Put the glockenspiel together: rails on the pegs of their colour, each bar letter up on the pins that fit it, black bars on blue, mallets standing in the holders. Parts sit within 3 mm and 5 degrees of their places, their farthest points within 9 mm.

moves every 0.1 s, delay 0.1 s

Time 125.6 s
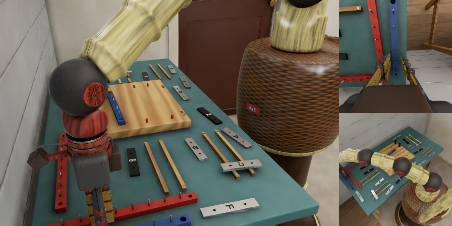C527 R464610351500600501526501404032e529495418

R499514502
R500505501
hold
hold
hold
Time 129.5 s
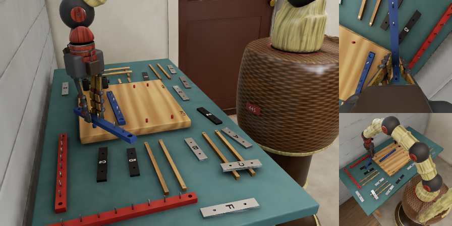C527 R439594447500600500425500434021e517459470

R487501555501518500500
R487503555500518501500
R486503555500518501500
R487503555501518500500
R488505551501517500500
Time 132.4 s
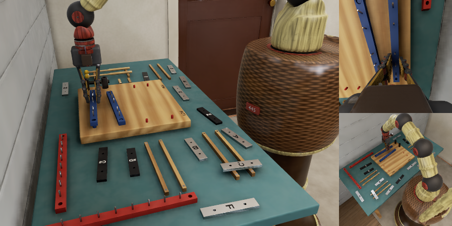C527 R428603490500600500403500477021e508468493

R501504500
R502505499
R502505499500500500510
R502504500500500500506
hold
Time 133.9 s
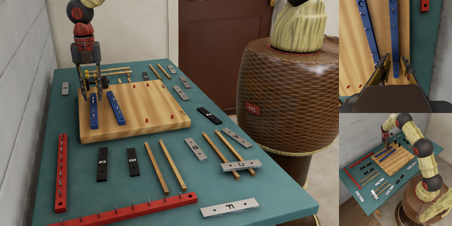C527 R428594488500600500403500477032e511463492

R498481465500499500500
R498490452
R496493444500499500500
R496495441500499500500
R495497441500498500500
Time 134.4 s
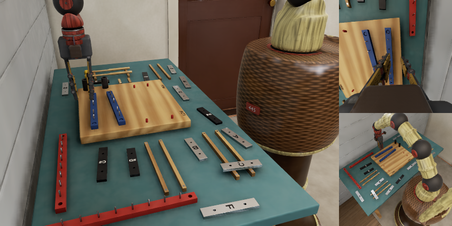C527 R426590464500600500403500475032e511463480

R496500442
R495504443
R496510444499499500500
R496517446499498500500
R496521449
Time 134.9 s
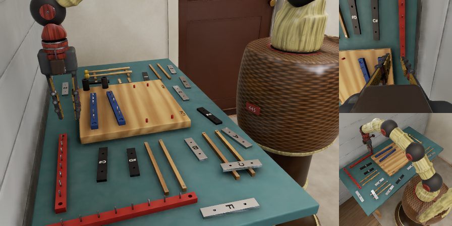C527 R423594435501600501404501473032e509474464

R497521454500499501500
R498515466
R499509479499499501500
R499503492
hold
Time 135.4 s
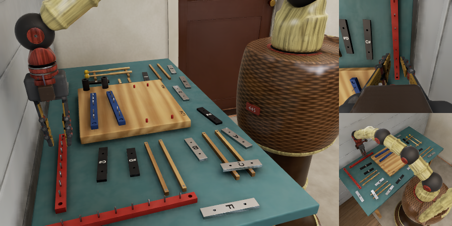C527 R422601419500600501404500471032e507484455

R501500501
hold
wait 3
R500499502
hold
hold
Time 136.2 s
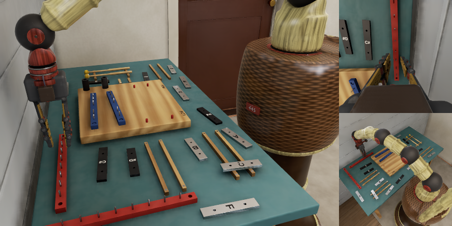C527 R421601419500600500404500471032e507484455

hold
R501506500
R501514500
R501523501
R500525501
R500522501
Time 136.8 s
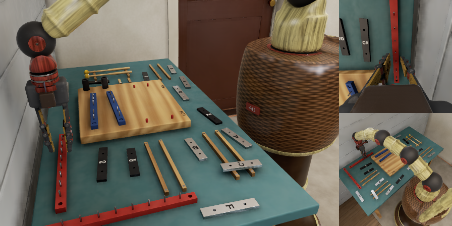C527 R421610419500600500404500471032e506490455

R501514500
R501506500
hold
hold
R501498501500500500480
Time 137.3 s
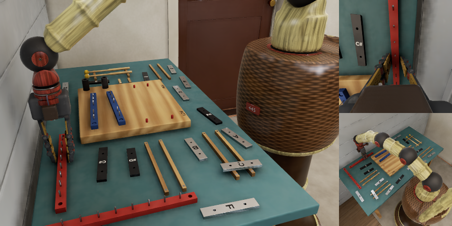C527 R421614419500600500404500471032e505493455

hold
hold
hold
hold
hold
hold
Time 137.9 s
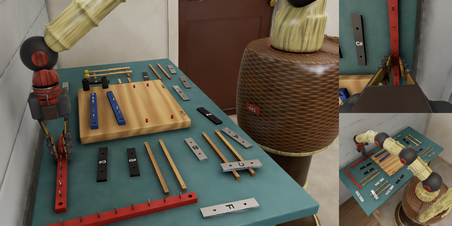C527 R421614419500600500404500471021e505493455

hold
hold
hold
R501492501
R502483502
R505471508
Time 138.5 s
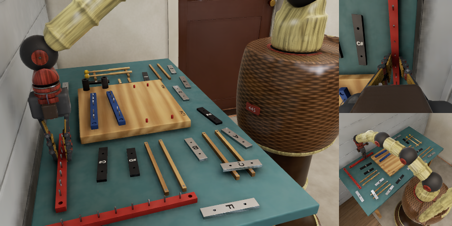C527 R421611419500600500404500471021e506490455

R510464517
R515461528500501500500
R521463538
R524468544500501499500
R526473547
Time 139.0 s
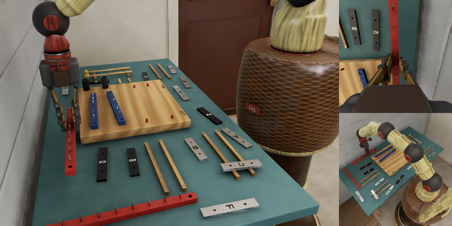C527 R429593435499600500404499472021e513467464

R527483549501501499500
R528492551501501499500
R529497552
R529498552500501499500
R529498552
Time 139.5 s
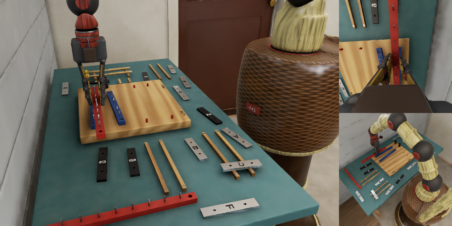C527 R445588463499600499403499474021e521452478

R529500552501501500500
R529501552501501500500
R529503551501501500500
R528507551501501500500
R528512549
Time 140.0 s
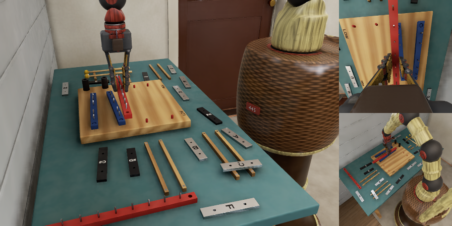C527 R459591490499600500403499476021e528444492

R526518545500501499500
R522521539
R515520526501501500500
R508516513
R503509504
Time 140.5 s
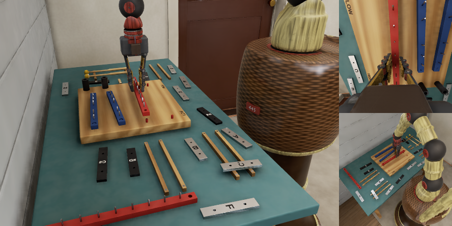C527 R467601505500600500403500477021e528446501

hold
hold
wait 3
R502499499
hold
hold
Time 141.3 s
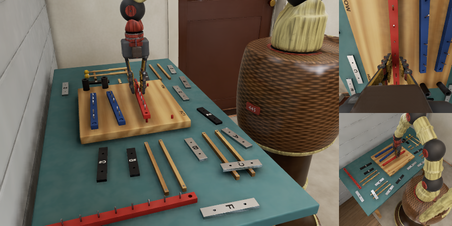C527 R467601504499600501403500477021e527447501

R501499499
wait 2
R501500500
R500501500
R500503500
R501504500
R502504500
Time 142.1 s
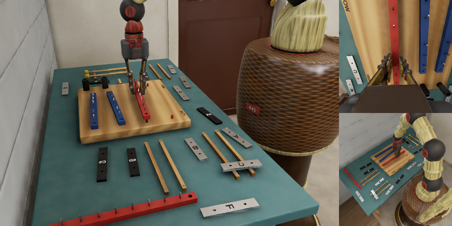C527 R467602504500600501403500477021e527448501

R501504500
R501504500
R501505500500500500500
R501505500
R501505500500500500510
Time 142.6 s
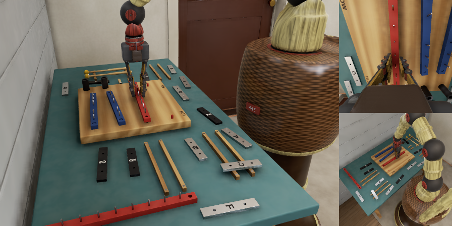C527 R467605505500600500403500477021e525450501

R501503500500500500506
hold
hold
hold
hold
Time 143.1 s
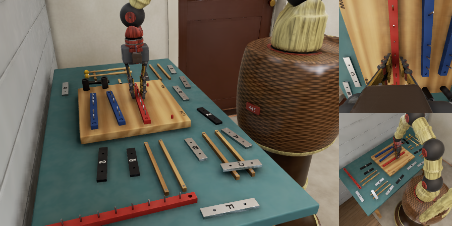C527 R467606505500600500403500477026e525450501

hold
hold
R501493500500500500505
R501485499
R501474498
R502468494500502500500
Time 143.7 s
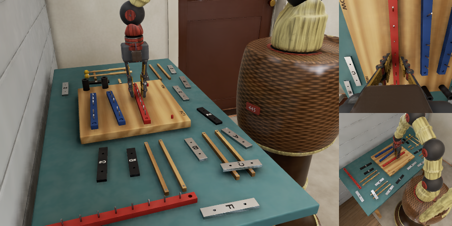C527 R467602504500600500403500477030e527447501

R502471483500506500500
R504481471500509500500
R505490458500513500500
R506493450500516500500
R508495445500518499500
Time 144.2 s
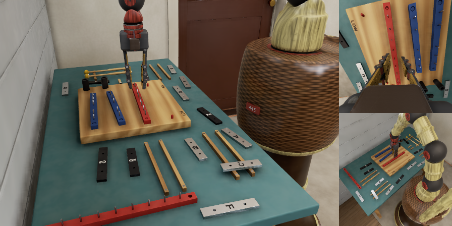C527 R468591488500600500400500496032e533440492

R507495445500518500500
R507496445500517500500
R506496446499517500500
R506497446499518500500
R506499445499518500500
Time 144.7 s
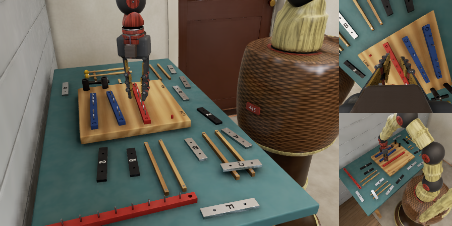C527 R471589462500600501403500524032e536440477

R507502445499518500500
R507503446499518500500
R507504446499517500500
R506505446499517500500
R506507446499518500500
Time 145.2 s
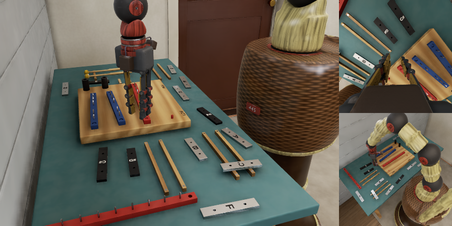C527 R475591430500600501417499556032e536444462

R506507446499518500500
R506507446499517500500
R506508447499517500500
R505508447499517500500
R506509447499518500500
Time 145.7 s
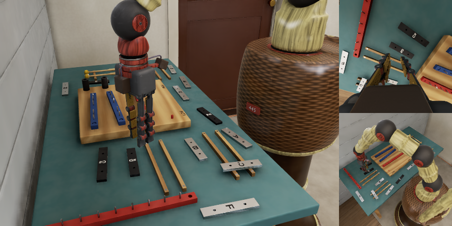C527 R477595405500600501436499577032e537453446

R506509446499518501500
R506509447499517501500
R506509451499516500500
R505509456499514500500
R503507468499511500500
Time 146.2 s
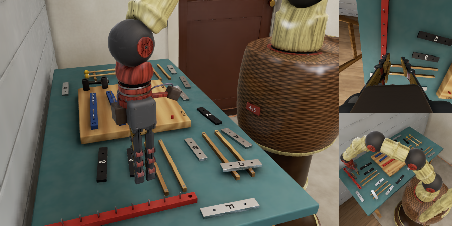C527 R481600375500600501465499594032e538464431

R502503480499507500500
R501500492
hold
R500499502499500501500
hold
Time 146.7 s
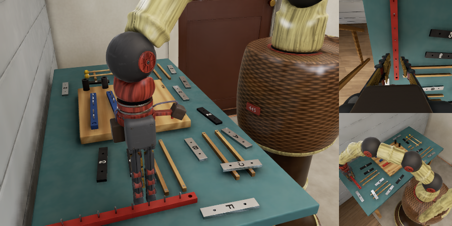C527 R481602370500600501471499596032e538467428

hold
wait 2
R500499502
R499499503
hold
hold
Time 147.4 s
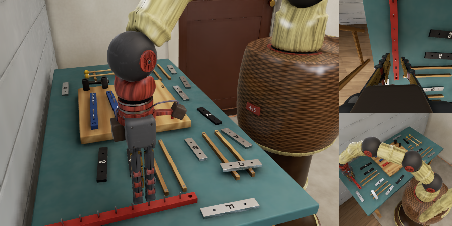C527 R481601370500600500471500596032e538467428

hold
R501506501
R501514501
R501523501
R500525500
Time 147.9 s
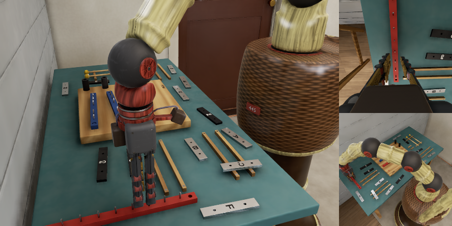C527 R481608370500600501471499596032e537470427

R501522501
R501514501
hold
R500501501
hold
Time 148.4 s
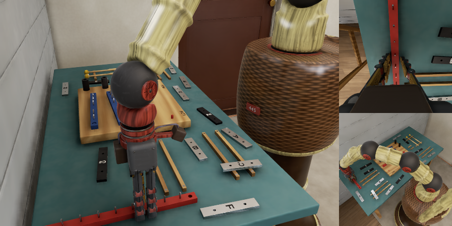C527 R481614370500600500471500596032e536475426

R500499501500500500480
hold
hold
hold
hold
